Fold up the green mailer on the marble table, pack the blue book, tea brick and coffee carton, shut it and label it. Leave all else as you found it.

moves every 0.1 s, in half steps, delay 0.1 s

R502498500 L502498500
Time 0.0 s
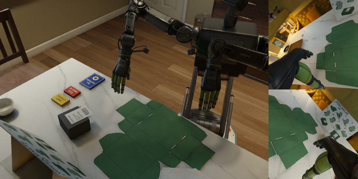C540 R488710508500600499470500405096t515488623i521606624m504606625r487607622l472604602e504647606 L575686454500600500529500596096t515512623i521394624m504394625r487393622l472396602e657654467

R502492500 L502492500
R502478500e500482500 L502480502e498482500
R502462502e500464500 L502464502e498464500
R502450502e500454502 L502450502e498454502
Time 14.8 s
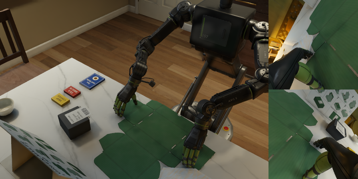C540 R493740493503600503430504429096t515488623i521606624m504606626r487607622l472604602e518701585 L567739420520597486570496572096t515512623i521393624m504393625r487393622l472396602e644673472

R500502502
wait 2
Rm499501500 L500500502i500501500
R504502504 L498500506
R508502508 L498500510500500500500
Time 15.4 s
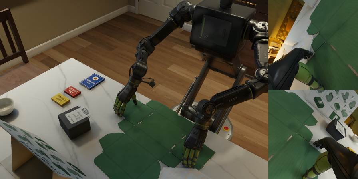C540 R493740493502600503430503429096t515488623i521606624m504606625r487607622l472604602e518701586 L567739420520597486570496572096t515512623i521393624m504393625r487393622l472396602e643673472

R510500510500500498500 L496502516m500501501
R510500512m500498500 L495502520i501502501
R506500516m500497501 L493502522m501501501
R501500520m500496501 L493502524
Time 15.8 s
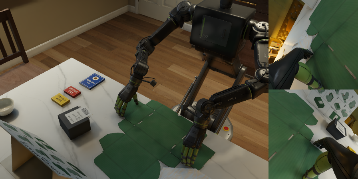C540 R494740495503600502430503428096t515488623i521606624m504609625r487607622l472604602e518702587 L566739422520597485569497572096t515512623i521393623m503393625r487393622l472396602e644674472

R499500524 L493502528i501502501m502502500
R497502526 L497504532i501502501
R503502532500498500500m500496501 L509504540502500500500
R513502540502496500500 L520504551502498500500i501503501m502503500
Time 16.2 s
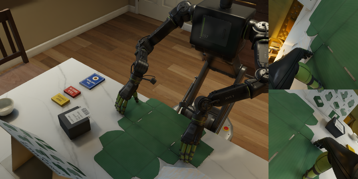C540 R494740499502600502430503428096t515488623i521606624m504608625r487607622l472604602e516703592 L564739427520597485569497572096t515512623i521393624m504393625r487393622l472396602e644674472

R521500547502496498500 L532504557502496498500
R525500547502494498500m500496500 L538504561502494498500
R525500547502494498500 L540502563502494498500i501503501
R525500547502494498500m500496500 L540502563502496498500m500502501
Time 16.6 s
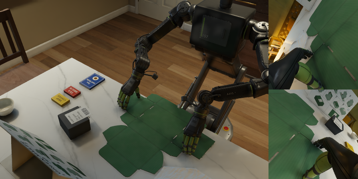C540 R497740508502600502433503426096t515488623i521606624m504607625r487607622l472604602e515705601 L570739438519597485567498574096t515512623i521393624m505394625r487393622l472396602e652675471

R525500545500494498500m500497501 L538502557502496498500i501503501
R521500539500496498500 L533502549502496498500i501503501
R515500526 L525502537502496498500i501503501m499502501
R510500516502498498500 L515502524i501504501
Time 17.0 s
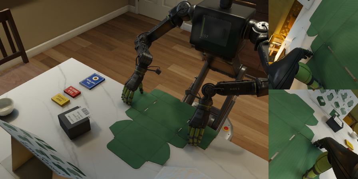C540 R502740518502600502436503423096t515488623i521606624m504606625r487607622l472604602e514706611 L577739450520597486565498576096t515512623i521394624m505394625r487393622l472396602e659676470

R506502512 L512502516
R506502508m500498501 L510502512i500505501
R504502506 Li500507502m500501500
Li500509503
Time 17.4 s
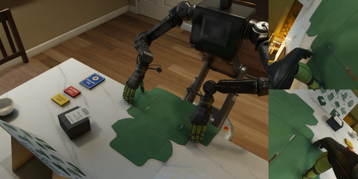C540 R503740520502600502436503423096t515488623i521606624m504607625r487607622l472604602e514706613 L579739454520597486564498577096t515512623i522395624m504394626r487393622l472396602e660677471

Rm500496501 Li500510503
Lm500499500
R502496502502500500500t500505501i500495501m500491500r500494500l500496502 L502498502
R508468500498498502500t500511501i500488501m500486500r500488500l500491505 L496472502506500502500
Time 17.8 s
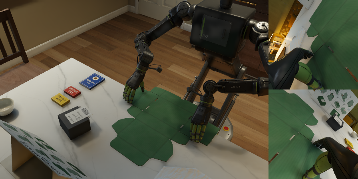C540 R503740520502600502436503423096t515488623i521606624m504608625r487607622l472604602e514706614 L579739454520597486564498577096t515512623i521397625m504395626r487393622l472396602e660677471

R516440498492498506500t500508501i500493501r500488500 L484448504508502506500i500507501
R532446505482498511500t500506500i500495500m500495500r500495500 L468454511512504516500i500496499
R550470512475498517500t500503500i500498500r500498500 L455478523517506525500i500491498
R560482514471496521500t500510501i500494501m500498500r500499500 L449492526521508529500i500491498e500508502
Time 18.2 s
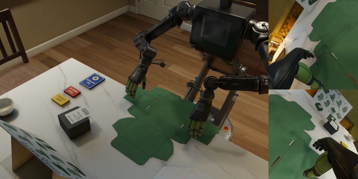C540 R507731520497600495438495422084t515497624i521597625m504594625r488595622l472596607e514705615 L575732455514599491565498576096t515512623i521405627m504394626r487393622l472396602e661674470

R562484514469496521500t500504500i500499500m500499500 L447496524521508529500i500494498
R562484514471496519500t499500500i500499500 L449496524519508529500
R562486514471496519500t500497500 L451496527519508531500
R562488514469494519500t500497500 L453496523519508529500
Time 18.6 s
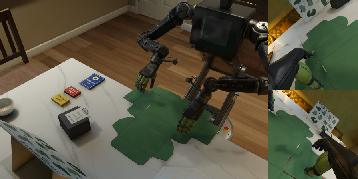C540 R519728522482595474443468425076t515503625i521593626m504593625r488594622l472595607e519711624 L563731461492599507570501571096t515512623i521398625m504394626r487393622l472396602e660677471

R562492514471496521500e539526537 L459498521517506525500
R562498516471496521500e545528537 L470498515511504518500
R561506518469496521500e555530544 L480498511508504512500
R563514520469496519500e559526546 L490498506504502506500
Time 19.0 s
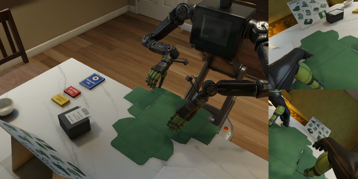C540 R532726525469583453452444433078t515500625i521593626m504593625r488594622l472595607e528717633 L553731466475595519573505568096t515512623i521398625m504394626r487393622l472396602e659681472

R563518520471496521500
R563520520471496521500 L500500502
R563522520471496521500 L502506502
R555524518473498519500 L502520500
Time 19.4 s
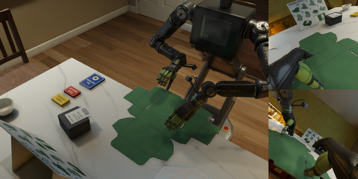C540 R546729528459565435464424446078t515500625i521593626m504593625r488594622l472595607e541722643 L551731467473594521573506568096t515512623i521398625m504394626r487393622l472396602e659682472

R546528511478498515500 L502532500
R524538501486498510500 L500532502
R504544492494498504500 L500524502
R496528494
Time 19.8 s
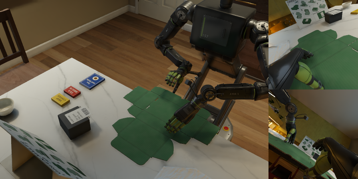C540 R555736530454548425475413459078t515500625i521593626m504593625r488594622l472595607e549725645 L551737467473594521573506568096t515512623i521398625m504394626r487393622l472396602e658685473

R498508498
hold
hold
hold
hold
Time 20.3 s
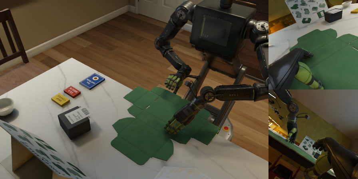C540 R555740529455548425475412459078t515500625i521593626m504593625r488594622l472595607e549725643 L551738467473594521573506568096t515512623i521398625m504394626r488393621l472396602e658686474

R498498500
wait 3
L500502500
L500508500
L502514502m500499499
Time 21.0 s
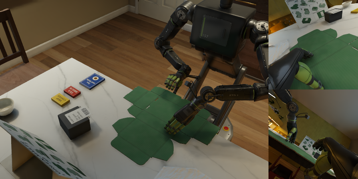C540 R554740529455548425475412459078t515500625i521593626m504593625r488594622l472595607e549725643 L551738467473594521573506568096t515512623i521398625m504394626r488393622l472396602e658686474

L502518502502500500500
L502522502
L502524504
Lr498500500
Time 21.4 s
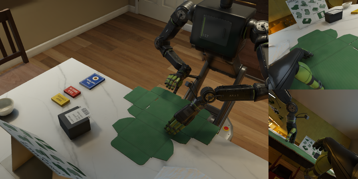C540 R555740529454548425475412459078t515500625i521593626m504593625r488594622l472595607e549725643 L551738466472594520573508568096t516513623i521398625m504393625r489393621l472396602e659687474

L502526504
hold
Lt498498501r497500501
hold
R490500490
R477500473500500502500e483502479 L502528504t497497501r496499501
R473488469502498500500e479498479
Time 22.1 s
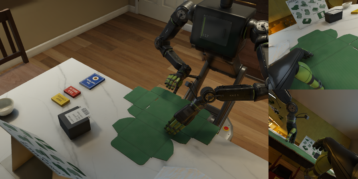C540 R554740529454548425475412459078t515500625i521593626m504593625r488594622l472595607e548725643 L551738466471594520573508568096t516513623i521398625m504393625r488393622l472396602e658687474

R481466479508496496500
R488448486512494492500 L502530504
R486440486516494490500 Lr497501500
R483444477520492489500t500502500 Lt498496501r497501500
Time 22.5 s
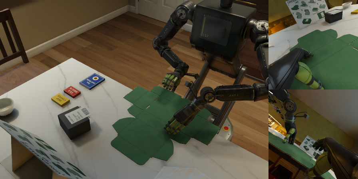C540 R550733524458552426474415454080t515498624i521593626m504593625r488594622l472595607e544724640 L551738466471594520573508568096t515514623i521398625m504393625r487392622l472396602e658687474

R479458471522488485500t499505500
R477472467525486483500t499507501 Lt497495501r498502500
R475482465529484481500t499508501 Lr498503500
R477490463531484481500t499508501e428464446
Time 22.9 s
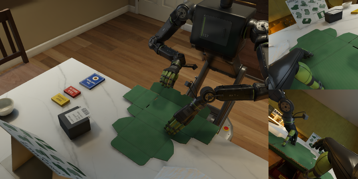C540 R547725519470568433470427439082t515496624i521593626m504593625r488594622l472595607e536722635 L551738467472594521573507568096t516513623i521398625m504393625r487391621l472396602e658686474

R479500465529486481500t499509501e432460446
R479508467529486481500t500510501e441460450 Lt496494502m500501501r499504502
R479512467531488481500t501511501e449460450 Lr499505502
R479516467533488483500t501511501e459462451
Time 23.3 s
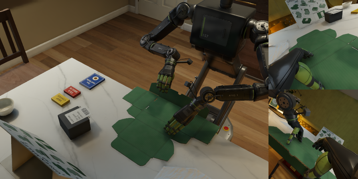C540 R543725513488584447469447421082t514496624i521593626m504593625r488594622l472595607e522714624 L551738467472594521573507568096t516513623i521398625m504393625r486391620l472396602e658687474

R481522469533488483500t501511501e467464453 Lr500506502
R483526471531490483500t500511501e473468455 Lt495494502
R483528473533492483500 Lr500507503
R485530478533492483500t498511501 L504530504
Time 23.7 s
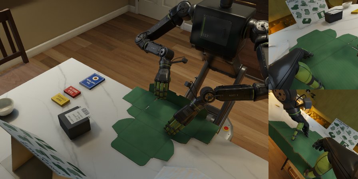C540 R541728508504595468471471409080t516499624i521593626m504593625r488594622l472595607e514706613 L551738466472594520573507568096t516513623i521398625m504393625r487391621l472396602e658687474

R487532480532492485500 Lt494494502m500502501
R487534480532494487500 Lr500508502
R487534482532494487500t497510501 Lm500502500r500508502
R490532488528496489500t496510501 Lt493493502
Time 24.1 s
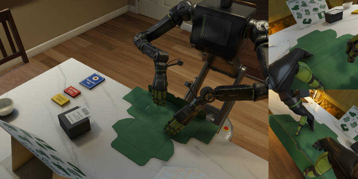C540 R540733505517598493476497403078t517500624i521593626m504593625r488594622l472595607e512701602 L551738466471594520573508568096t516513623i521398625m504394626r487392621l472396602e658687474

R492530492522498493500 Lr500508502
R492526496514500496500t495510501 Lm499501500
Lt492492502r500509502
R494516500t494510501
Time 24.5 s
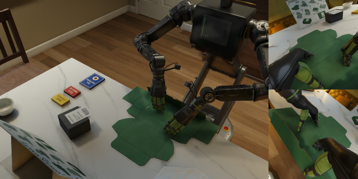C540 R540736503524597509479515403078t517500624i521593626m504593625r488594622l472595607e512699595 L551738466471594520573508568096t516514623i521398625m504394625r487392621l472396602e658687474

R494516500502502502500 Lm499500500
hold
Rt494510500 Lt492491502r501510503
R494516500t495506500r500496500l501497501
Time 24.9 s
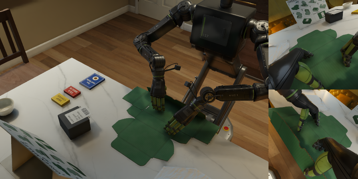C540 R540736504524597511479516404078t517500625i521593626m504593625r488594622l472595607e512699594 L551738466471594520573508568096t516513623i521398625m504394625r487392621l472396602e658687474

R494522500t498506500i500498500m500498500r500494500l501495502 Lt491491502
R494526500t499507501i500497500 Lr501511503
R494528500t499506501 Lt491490502
R496528502t498505501i500499500m499500501
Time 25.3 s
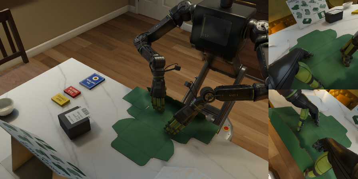C540 R540737503523597510479515403078t517498624i521592626m505592625r488589622l473591608e512699595 L551738466471594520573508568096t516513623i521398625m504394625r487392621l472396602e658687474

R496530504t497505501i500501500m499502501 Lr500511503
R496530504t497505501i500502500 Lt491490501
Lr500512503
Rt497507501 L504532502
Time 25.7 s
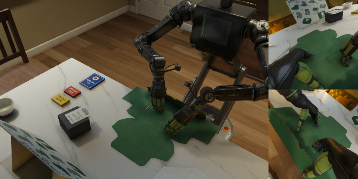C540 R539737503523597508479513403081t518495624i521591626m505590624r488588621l473590609e513699595 L551738467471594520573508568096t515513623i521397625m503394625r488392621l472396602e658687474

Rt497510501i500499500m499501501 Lm501500500
Rt497512501i500498500
R494532504 Lt492489502r500512503
R494534504t497511501
Rt497509501m499502501
Rt497508501i500501500
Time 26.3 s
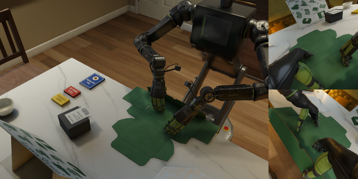C540 R539737503523597508479512403080t518495624i521590626m505590624r488587621l473590609e513699595 L551738467472594521573507568096t515513622i521397625m504394625r488392622l472396602e658687474

Rt497507501i500502500 Lt491489502
Rt497507501 Lr500513503
R496534504t497506501m499503501 Lt491488502
Ri500501500 Lr499513503
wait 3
Rt497508501
Ri500499500 Lt491487502
hold
hold
Lr499514503
Rt497507501i500501500 Lt492487502
Rt497506501 L508522498t492488502
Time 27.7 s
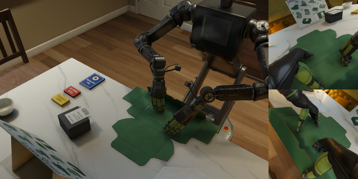C540 R539737503522597507479512403082t518494624i521592626m505589624r488587621l473590609e513699595 L551738467472594520573507568096t515513623i521397625m504394625r487393622l472396602e658687474

L518486491
L531452477506500500500t493491501r499513502
Rt496507501 L539430463514502504500t501503500r500502500
Rt496508501 L551432454520502505500t506509499r501490498
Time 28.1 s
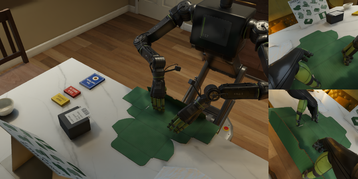C540 R539737502522597507479512403083t519493623i521593626m505588624r488586621l473590609e513699595 L555731464472593524573505568091t508502624i521397625m504394625r487406624l472396602e662684473

L556436450522502505500t507509499r501488498
R496532508504502500500t497509501 L556442448524502505500
R498532510496502506500 L554452450524502505500r500496499
R500530510488502512500 L551464452526502505500
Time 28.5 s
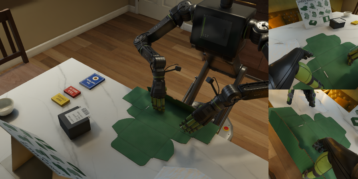C540 R539738502521598506478510403083t519493624i521593626m505589624r488586621l473590609e513700596 L568717453468587539574497567096t515511623i521397625m504394625r488394622l472396602e673676471

R500526510482500515500t496508501 L545486459528502505500t500501500
R500522510479500519500 L539506465530502507500
R502518510477502519500t496508501i500499500m500499501 L535530469532502507500
R504512508475502517500t498509501i500498500 L529544475530502507500
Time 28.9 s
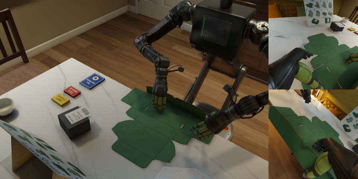C540 R539740503507599490478492403081t517497624i521593626m504594625r488588622l473590609e513703602 L578716445465575557575487565096t515512623i521396625m504394625r488394622l472396602e678676472

R504508508475502519500t499502500i500501500m500500501r500506500l500504499 L520552485524502505500
R504506510475500519500i500501500m500501500l500505498 L512552494516500502500e480524503
R504506510475500517500t499498500 L502554504510500502500e482522505
R504504508480502515500t499498500l499503499 L496546508
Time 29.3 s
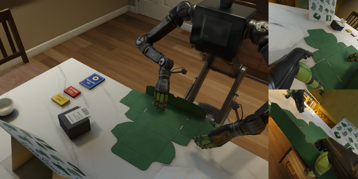C540 R540741504493596472481471406077t515501624i521593626m504593626r488593622l473593608e516708610 L582727442463563568576479561096t515512623i521396625m504394625r488394622l472396602e675683473

R502502504488500510500 L494524506
L498504502
hold
Lr499499500
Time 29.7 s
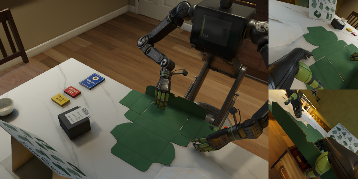C540 R540741504487593464483463409079t515500624i521593626m504593625r488594622l472595607e519711614 L581732443463562569577479561096t515512623i521396625m504394625r488394622l472396602e673686474

hold
hold
R500500504t501500500
R500502504t501501500 Lr499498499
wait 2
